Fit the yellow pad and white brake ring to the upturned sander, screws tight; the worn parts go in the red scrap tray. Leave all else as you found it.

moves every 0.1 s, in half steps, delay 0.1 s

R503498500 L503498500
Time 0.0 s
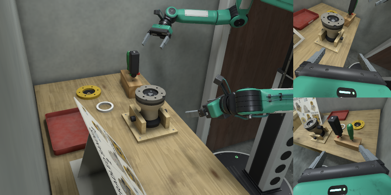C532 R513628585454559433423511562110e631593624 L555638455450557565577496564110e674603434

R508492488
R514480468
R522468444
R528460427
R533454418
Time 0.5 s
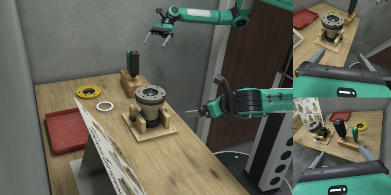C532 R516623576454559433423511562110e634594622 L555637455450557565577496564110e674603434

R534452413
R534452413
R533454418
R528460430
R522470447
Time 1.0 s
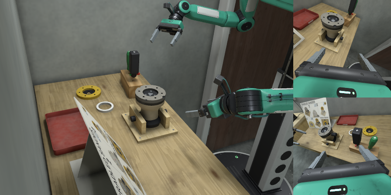C532 R524611555454559433423511563110e637597614 L555637455450557565577496564110e674603434

R515480469
hold
hold
R501500501
hold
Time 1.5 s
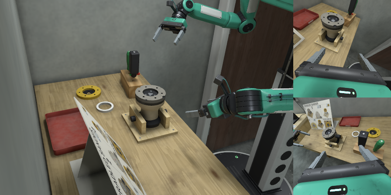C532 R525609551454559433423511563110e637598613 L555637455450557565577496564110e674603434

B501501501
B507504508
L501500499 B518510521
B530517535
B541523547
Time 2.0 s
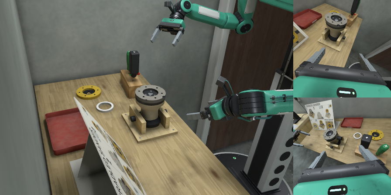C532 R519609539458558430419511558110e627598606 L554637445446557562573496568110e674603430

B549528557
R497500491500500500500 B553532563
B555534565
B554533564
B550530559
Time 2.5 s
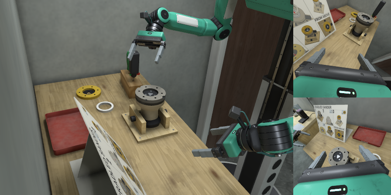C532 R498609482474559423409511539110e589598573 L552638398434557549557495582110e673603411

B543525551
B534520541
B523513527
B511506513
hold
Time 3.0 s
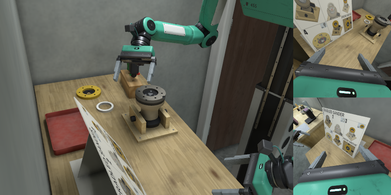C532 R492609448484559421404511527110e572598551 L557638372428557540546495589110e675603401

hold
hold
hold
hold
hold
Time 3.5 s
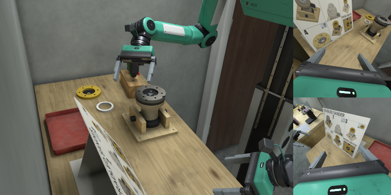C532 R492609450484558420404511527110e571598551 L557638373428557540546496589110e675603401

hold
hold
hold
hold
R500500527503498500462
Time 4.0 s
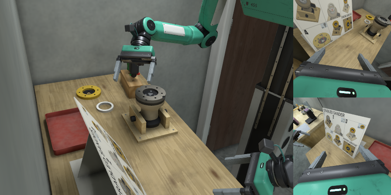C532 R492609450484558420404511527110e571598551 L557638373428557540546496589110e675603401

R501500554507496499500
R501500584514490498500
R504502598524484497500
R502500605530480497500
R502498605530478497500
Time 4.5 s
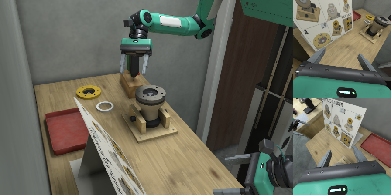C532 R492610470493571429402509519072e566589567 L557638373428557540546496589110e675603401

R501496603531478498500
R502496602533478500500
R503494603532478503500
R502494605532478503500
R502494605532478503500
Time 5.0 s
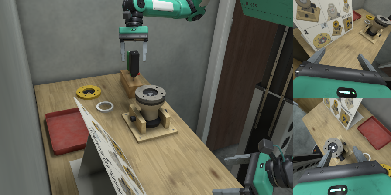C532 R492609497505587452400506501072e559573584 L557638373428557540546496589110e675603401

R499494605531478504500
R499494605531478507500
R499496605532478508500
R499498605532480508500
R496502605531480510500
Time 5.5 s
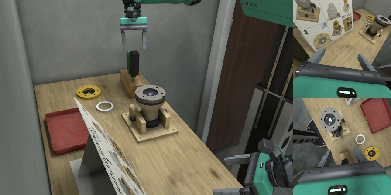C532 R492608524507597479401503484072e559558595 L557638373428557540546496589110e675603401

R496508605529480511500
R496512602528480512500e535476517
R498520583519484509500e541502503
R501530562513492505500e535510497
R502538534
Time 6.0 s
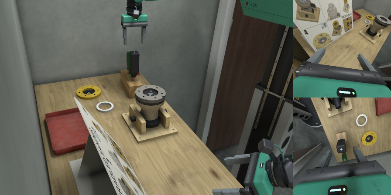C532 R491612547501600498405500470072e568554599 L557638373428557540546496589110e675603401

R502538514504498502500
R501526501
hold
hold
hold
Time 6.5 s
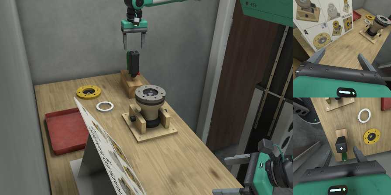C532 R490618549500600500405500469072e569555598 L557638373428557540546496589110e675603401

hold
hold
R506496500
hold
R504496499
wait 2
R501516501
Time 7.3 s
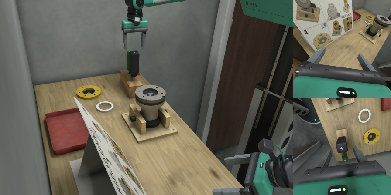C532 R491617549500600500405500469072e569555598 L557638373428557540546496589110e675603401

R500534500501502501500
R500548500
R503554500
R503558500
R503556500e500516492
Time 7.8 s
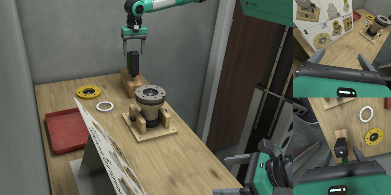C532 R490627549500600501405500470072e569558596 L557638373428557540546496589110e675603401

R501546499e499512493
R503536500e500510494
R503520500
hold
hold
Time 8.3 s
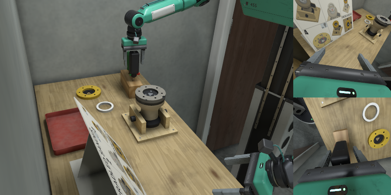C532 R490638549500600501405500470072e569562594 L557638373428557540546496589110e675603401

R504496499499500501460
R504498499499500501460
R503498500500500500460
R503498500500500500460
R503498500500500500490
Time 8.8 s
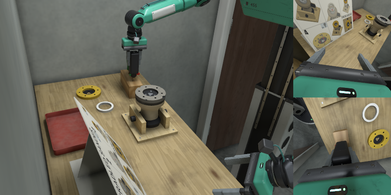C532 R490638549500600500405500470042e569562594 L557638373428557540546496589110e675603401

R503498500500500500490
R503498500500500500490
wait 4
R501474499 L493490525501502501482
R501448499 L483482552501504504500
R501430499 L473474580503506509500
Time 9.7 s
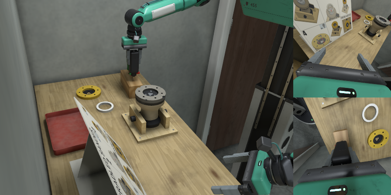C532 R490635549500600500405500470042e569561594 L556636377428556541547495588096e675603402

R504424499 L470468594505510512500
R502424496 L468462604508514514500
R496428487e484478512 L467464605507516516500
R484432463500494500500 L467464605507516516500
R475436438500490500500 L465464603509516516500
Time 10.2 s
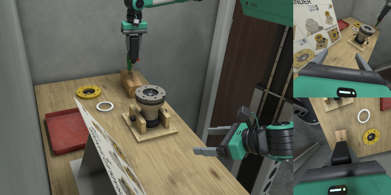C532 R489616546500600500405500468042e566555598 L546628405428545552557497582092e670605414

R476440418500488500500 L465464603509516516500
R484444406500486500500 L465464603511516515500
R497448399500484500500e407490483 L467462602511516515500
R509452398500484500500e409486481 L467462602511516515500
R523454399500484500500e415488476 L469462605511516515500
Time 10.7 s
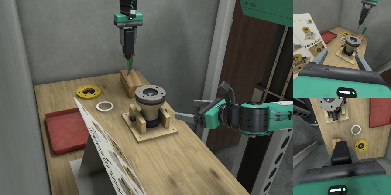C532 R485602522500600501410500457042e543553594 L536619432431530566569499573092e663605423

R535458399499486499500e418492470 L469464605509514513500
R546462403499486499500e421492467 L469464602511514512500
R554466406497484500500e415474467 L471466595510512510500
R564470410497484500500e415470462 L476472577507508507500
R572474413499484499500 L484480556503504503500
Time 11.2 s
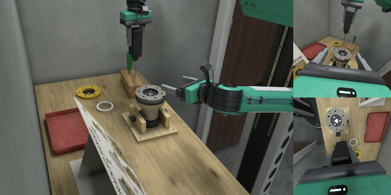C532 R496594497500600501417500444042e520548585 L527610457436518575576500565092e654605433

R578480416499486499500e444536434 L495488530501502501500
R579488421499486499500e456548429
R567500437499490499500e467538441
R554510455499494499500e479528457
R533524477e495516483
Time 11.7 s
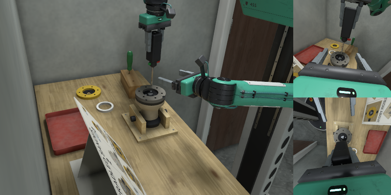C532 R513593479500600501423500436042e510558570 L526609461437517576577500564092e653604435

R516530491e506510497
R507522499e507506504
hold
hold
hold
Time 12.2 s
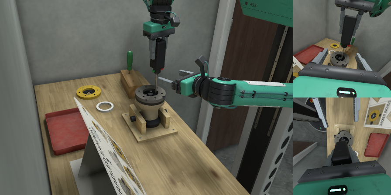C532 R514598478500600500423500436042e511560569 L526609461437517576577500564092e653604435

hold
hold
L506498500
hold
hold
hold
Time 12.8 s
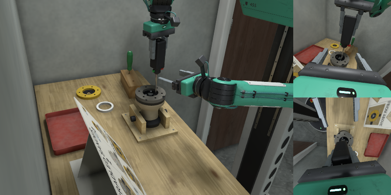C532 R514598478500600500423500436042e511560569 L527609461437517576577500564092e653604435

L492502515
L480504532
L469506546e469502496
L464506552e465504483
L463504551e461504473
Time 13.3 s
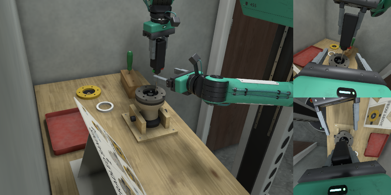C532 R514598478500600500423500436042e510560569 L520611469437517576577500564092e648604435

L464500550e459502465
L472498540e462502465
L479498530e468500483
L490498515500502500500e480498499
L498498507e490498501
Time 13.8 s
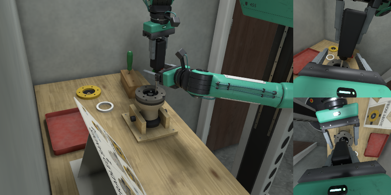C532 R514598478500600500423501436042e511560569 L513611479437517576577500564092e640605429

hold
L504498499500500500470
hold
hold
L501498499
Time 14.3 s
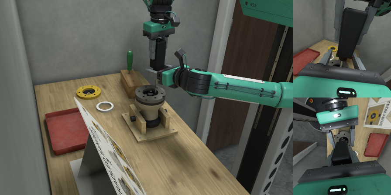C532 R514598478500600500423500436042e511560569 L513611479438517576577500563062e640605429

hold
hold
L506498497500500500523
L515498486
L526498473
L538498456
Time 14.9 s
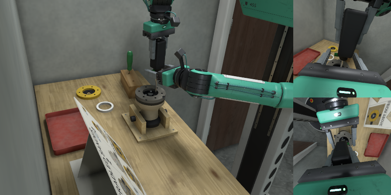C532 R514598478501600500423501436042e511560569 L514611477438518576577500563085e642605428

L547496445
L552490444
L549486447
L538486456
L528488468
